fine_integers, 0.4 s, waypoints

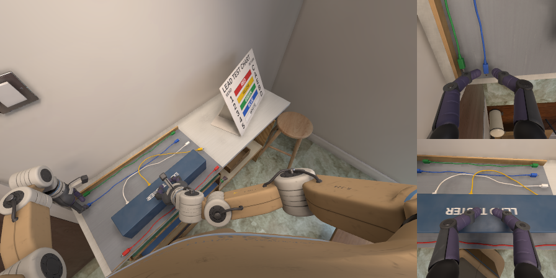R 355 100 108, 61 40 -69, 54 -84 0, 20, tips 0 -18 146, 0 18 147. L 366 431 53, 0 -1 -100, -86 -51 0, 19, tips 0 18 146, 0 -18 146. Base. Camera 84 -14 737, 58 -12 -81, -20 -98 0
35469,9965,10803,-25834,-7619,-11108,1993,0,-1813,14580,0,1840,14657,36580,43061,5302,27249,-15566,84,1921,0,1796,14587,0,-1785,14647,0,0,0

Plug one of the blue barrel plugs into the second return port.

35433,9857,9961,-25935,-7720,-10978,2825,0,-2322,14766,0,2148,14853,36627,43147,3577,27614,-14962,54,1948,0,1818,14595,0,-1732,14674,3,5,-5
